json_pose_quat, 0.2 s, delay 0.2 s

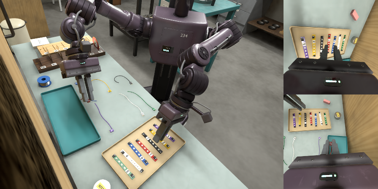R 676 -288 149, 54 35 -76, 71 -67 19, 9. L 727 -42 76, 39 -29 -87, 69 -53 49, 18. Camera 1066 -99 578, -72 -4 -69, -14 99 10
{"right": {"position": [0.676, -0.288, 0.149], "rotation": [0.048, -0.849, -0.401, -0.341], "gripper": 0.009}, "left": {"position": [0.727, -0.042, 0.076], "rotation": [0.225, 0.868, 0.427, 0.113], "gripper": 0.018}}

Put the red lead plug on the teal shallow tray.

{"right": {"position": [0.677, -0.341, 0.079], "rotation": [0.087, -0.874, -0.365, -0.309], "gripper": 0.000}, "left": {"position": [0.708, -0.037, 0.120], "rotation": [0.223, 0.869, 0.427, 0.111]}}
